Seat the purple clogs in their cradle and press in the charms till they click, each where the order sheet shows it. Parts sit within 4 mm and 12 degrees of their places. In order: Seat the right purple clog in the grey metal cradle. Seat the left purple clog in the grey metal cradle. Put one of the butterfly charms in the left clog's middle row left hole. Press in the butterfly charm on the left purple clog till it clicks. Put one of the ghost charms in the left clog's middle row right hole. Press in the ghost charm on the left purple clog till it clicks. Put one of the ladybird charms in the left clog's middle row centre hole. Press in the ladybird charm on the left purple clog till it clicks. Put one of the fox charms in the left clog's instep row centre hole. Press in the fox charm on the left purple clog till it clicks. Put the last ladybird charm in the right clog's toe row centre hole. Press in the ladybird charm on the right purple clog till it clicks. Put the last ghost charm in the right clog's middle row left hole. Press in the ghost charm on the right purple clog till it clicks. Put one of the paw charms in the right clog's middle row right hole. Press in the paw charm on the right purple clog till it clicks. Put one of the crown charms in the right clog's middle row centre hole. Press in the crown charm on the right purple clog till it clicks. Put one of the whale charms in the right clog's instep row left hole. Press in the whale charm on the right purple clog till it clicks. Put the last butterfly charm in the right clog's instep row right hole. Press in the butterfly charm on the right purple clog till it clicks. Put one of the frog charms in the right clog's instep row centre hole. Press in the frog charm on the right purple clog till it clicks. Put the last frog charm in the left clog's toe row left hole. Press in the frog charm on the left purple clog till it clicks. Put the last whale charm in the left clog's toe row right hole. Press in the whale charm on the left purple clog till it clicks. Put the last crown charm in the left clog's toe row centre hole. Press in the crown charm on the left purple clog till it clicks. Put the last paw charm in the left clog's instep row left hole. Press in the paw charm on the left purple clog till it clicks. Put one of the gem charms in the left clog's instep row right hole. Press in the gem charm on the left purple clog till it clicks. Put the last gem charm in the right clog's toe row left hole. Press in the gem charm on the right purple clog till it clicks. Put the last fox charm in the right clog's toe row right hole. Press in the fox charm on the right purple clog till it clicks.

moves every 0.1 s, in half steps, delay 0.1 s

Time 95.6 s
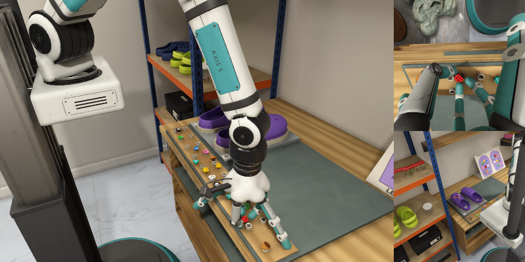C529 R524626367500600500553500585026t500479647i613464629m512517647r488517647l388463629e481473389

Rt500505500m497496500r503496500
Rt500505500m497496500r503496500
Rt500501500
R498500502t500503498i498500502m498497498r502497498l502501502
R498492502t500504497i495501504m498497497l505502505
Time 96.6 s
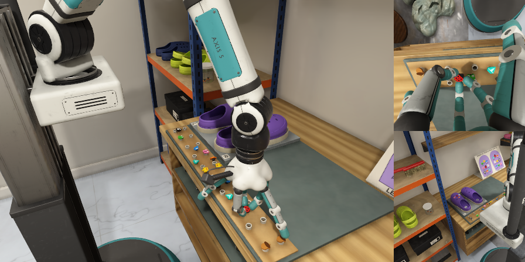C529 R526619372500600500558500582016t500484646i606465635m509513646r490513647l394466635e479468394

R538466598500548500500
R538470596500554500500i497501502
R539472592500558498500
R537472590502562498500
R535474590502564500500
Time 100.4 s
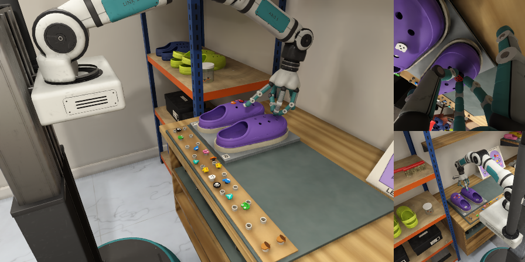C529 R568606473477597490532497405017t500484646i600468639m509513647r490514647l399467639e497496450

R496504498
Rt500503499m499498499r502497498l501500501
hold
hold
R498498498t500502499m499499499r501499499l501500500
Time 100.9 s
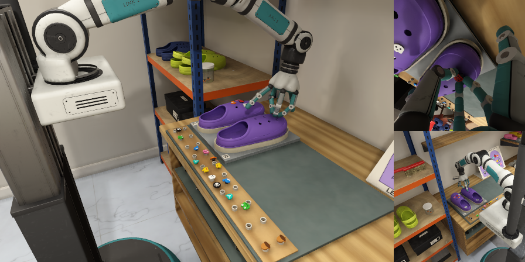C529 R568607472478597490532497405016t500483647i600468639m509512646r490513646l400468640e497497450

Rt500500499m500499500r500500501l499500499
Rt500499500m500501500r500501500l499500499
Rt500499500m501501500r499501500
Rt500499500m501501500
Rt500498500m501501500r499501500
Rt500497500m502503500r498502500
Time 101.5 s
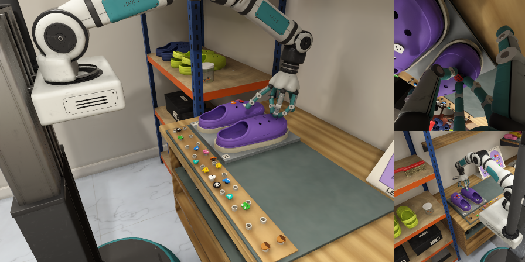C529 R568607472478597490532497405019t500481647i600468639m510513646r489514647l400468639e497497450

hold
Rt500499500i504499498r499502500l496499498
Ri508497494m501502500l492497494
Ri509497493l491497493
Ri507497494l493497494
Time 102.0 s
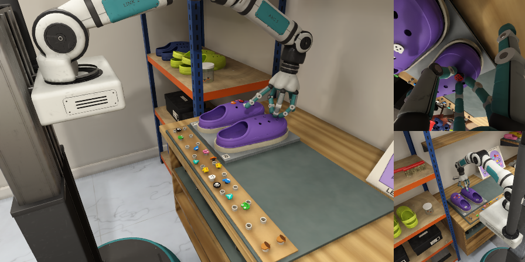C529 R568607472478597490532497405025t500479647i604466637m512516646r488516647l396466637e497497450

Ri505498495l495498495
Ri503499497l497499497
hold
Rl496499496
Ri501500499l496499496
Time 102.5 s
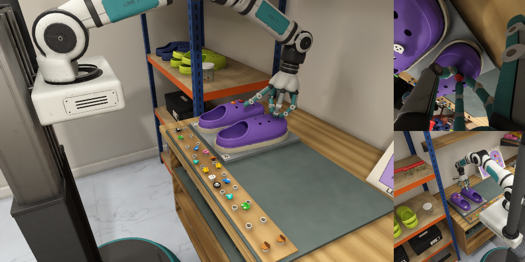C529 R568607472478597490532497405026t500479647i612464630m512517646r488517647l390464632e497497450

R500490496
R505478494
R507478487502500498500
R506492477503500494500
R503502474
R500506484502500498500
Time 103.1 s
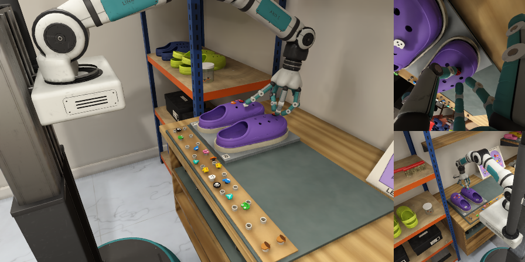C529 R569604470479597491532498405026t500479647i612463629m512517646r488517647l390464632e497494448

R497512494
R494516497
R492520497
R490524495
R491524493t500497502
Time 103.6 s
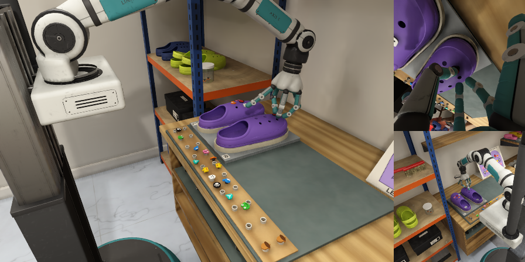C529 R570606469480598492532499405024t500481645i612464629m512517646r488517647l390464632e497494447

R489522491t500495503
hold
R491520489t500493504
hold
R491512491t500496503r501499500l497499497
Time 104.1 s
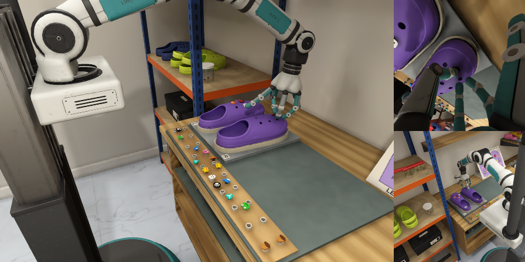C529 R570606469481598493532500405024t500482644i612463629m512517646r488517647l390464632e497495447

R491498491t500499501i497501503m498498499r502497499l499500499
R491466491496498500500i496501504l501500501
R491424491t500498501i501500499m500500501r499501500l496499496
R480408480500498496500i502499498m501501501l496499496
R454430455503498492500t500499501
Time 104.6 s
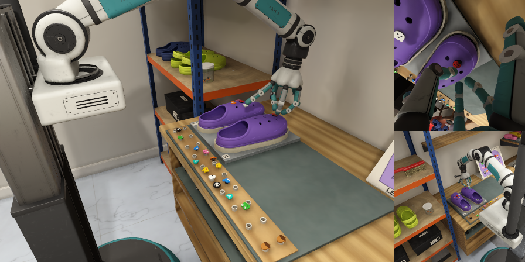C529 R569599467481598492532498405022t500480646i610464632m511516646r489515646l391465633e495488447

R436458437505498490500l496499496
R423490428505498488500
R417516423505498486500l496498496
R412530419508498485500
R408532416508498485500
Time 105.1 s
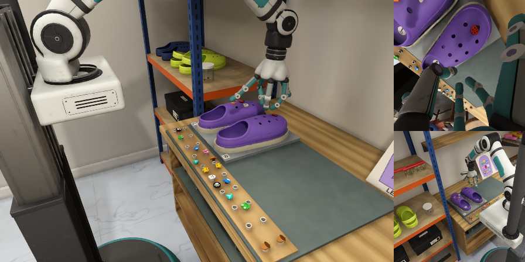C529 R552591452491600496534499406025t500479647i612463629m512517647r488517646l390464632e481464437

R404532414505496488500
R404532412503496494500l498500498
R406532412
R408534414500498500500
R408536416
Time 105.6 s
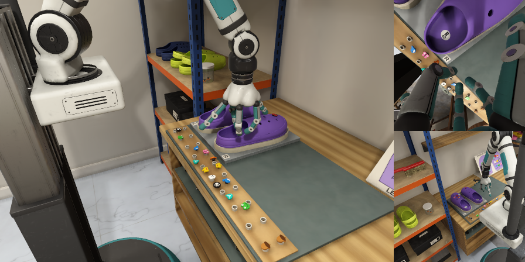C529 R527600429500600500536500407025t500479647i612463629m512517647r488517646l389464631e470453426

R410542419498498502500l497499497
R425558430498498502500
R445572448
R469564473500498500500l498499498
R489544491
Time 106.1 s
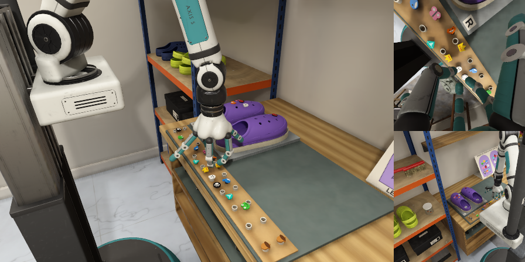C529 R506614409500600500538500407025t500479647i612463629m512517647r488517646l388464630e473456414

R496522498
R498506500
hold
hold
R502508500
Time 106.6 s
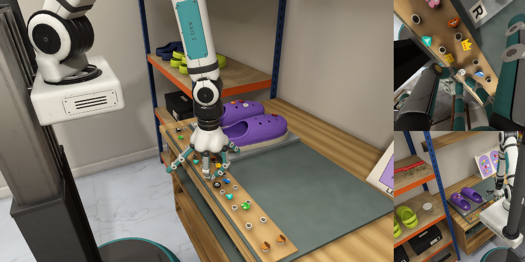C529 R505620408500600500539500408025t500479647i612463629m512517647r488517646l387463629e478460413

R504518498500498500500
R502522498
R502518498
R500510498
hold
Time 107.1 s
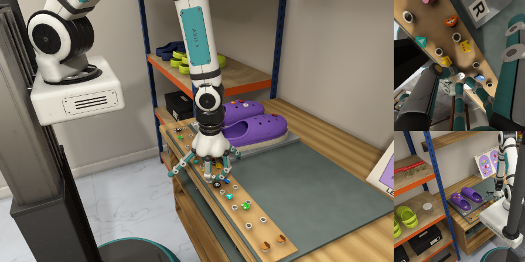C529 R506625408500600500540500408025t500479647i612463629m512517647r488517646l387463629e481463412

hold
hold
Rt500503500m498497500r502498500
Rt500505500m497496500r503496500
Rt500505500m497496500
Rt500505500m497495500r503496500
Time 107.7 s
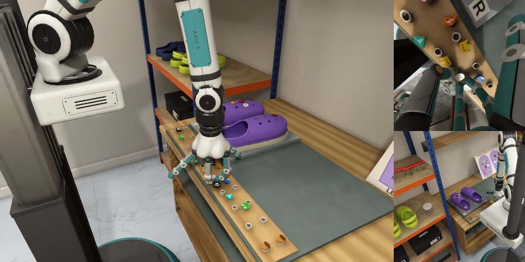C529 R506625408500600500540500408021t500482647i612463629m511515647r489515647l387463629e481464412

Rt500505500m497495500r503496500
R498500500t500501499m499499499r501499499l501500500
Rt500504497i497501503m497497497r502497497l502501502
Ri495502505l504501504
R498490500i494502505m498497498l503501503
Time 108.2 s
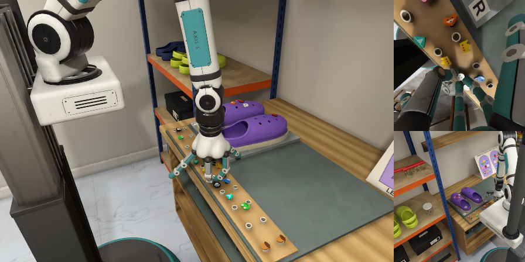C529 R506625408500600500540500408015t500484647i612463630m509513647r491513647l389464631e481464412

R498474500i495502504r502498499l503501503
R501448506
R510420517i495502504l502501502
R526412541
R543426571i495502503
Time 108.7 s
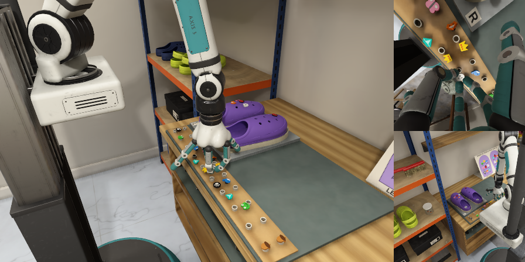C529 R507615410500600500540500408015t500485646i605466636m509513647r491513646l393465635e474456414

R559448594
R566466605
R568476607496500500500
R566480605486500497500
R564482603477500492500
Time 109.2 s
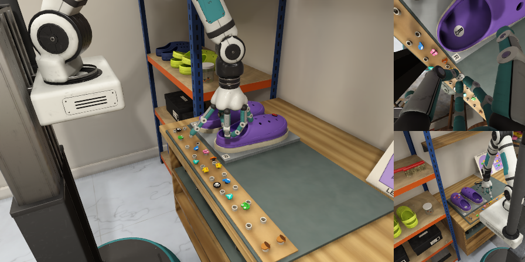C529 R523601434500600498540498408015t500485646i600468639m509513647r491513646l394466635e469452429

R560480601469500489500
R558480600465500488500
R562480601467500489500
R564486599475500491500
R563498591484500494500
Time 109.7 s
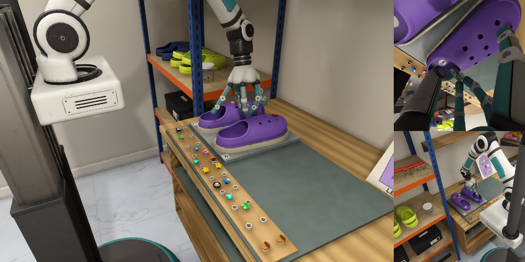C529 R540596462508595470539469413015t500485646i600468639m509513647r491513646l394466635e473461450

R549512567492500495500
R529524529
R510524501
hold
R499500494502500500500
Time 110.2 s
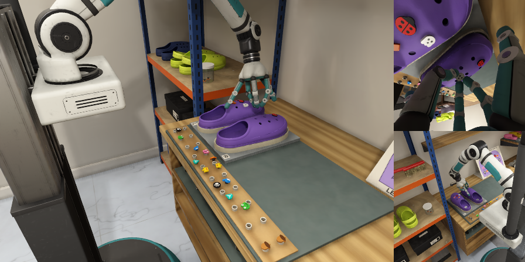C529 R552600476511592462537461416015t500485646i600468639m509513647r491513646l394466635e480473461

hold
hold
R502506496
R505512494502502502500
R507520491502502504500i500500501r501497498l501500500
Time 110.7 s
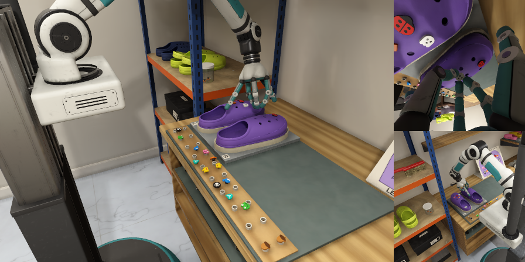C529 R552601476511592463537462415015t500485646i600468639m509513647r491513646l394466635e480474460

R509524489502502504500
R507520489
R503514492500500502500
Ri501500499
R498500496
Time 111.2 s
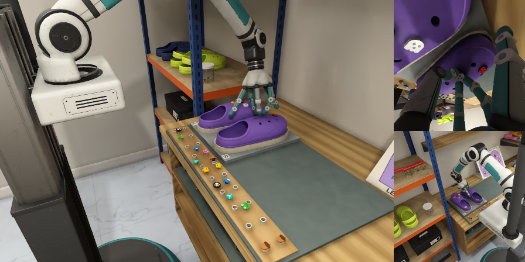C529 R554606474507593463537463415015t500485646i600468640m508513647r490513646l399467639e484479460

hold
Ri499500500r502498499
Rt500503499m499498499l496499497
Rt500501500i500500501m500499500r500499500l499500499
R498498498t500499500i501500500m500501500r499500500l499500500
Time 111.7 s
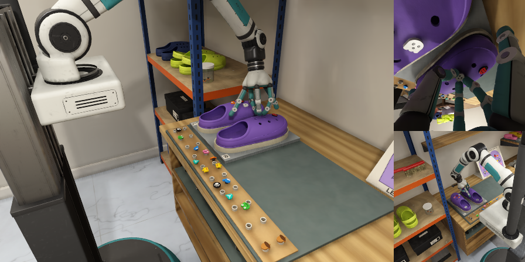C529 R554606474507593463537463415015t500485647i600468639m509512647r490513646l399467639e484478460

Rr499501500
Ri502500499m501501500
Rt500499500i503499498m501501500r499501500
Rt500497500i503499498m502503500r498503500l501500501
Ri502499498m502503500r499502500
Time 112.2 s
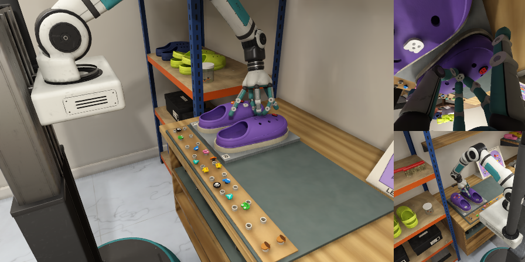C529 R554606474507593463537463415018t500483647i600468640m509514647r489514646l399467639e484478460

Ri504498497l495498496
Rt500499500r500501500l492497494
Ri511496490
Rt500499500i508497493m501500500l494498495
Ri507498494
